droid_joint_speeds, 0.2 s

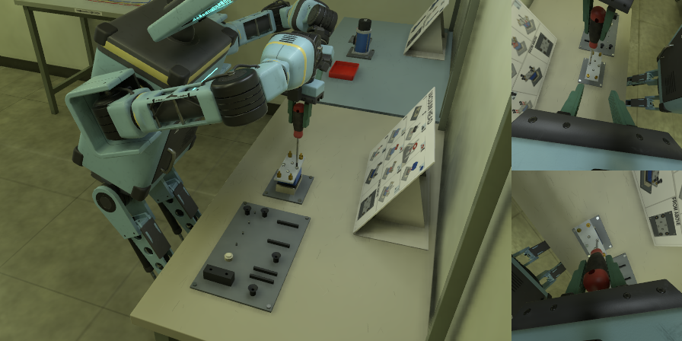R joints 132 8 -92 95 110 -88 10, 414 38 234, 0 2 -100, 97 -23 -1, 33. L joints 116 72 -76 123 126 -71 -39, 387 205 263, 0 -66 -75, -100 0 0, 46. Torso joints 439. Base. Camera 694 -1068 856, -28 77 -57, 94 35 1

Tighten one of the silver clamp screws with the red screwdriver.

[0.30, -0.04, -0.24, -0.04, 0.27, 0.20, 2.14, 1.00, 0.06, 0.00, 0.04, 0.01, 0.03, -0.03, 0.03, 0.58, -0.016, 0.000, 0.000, 0.00]
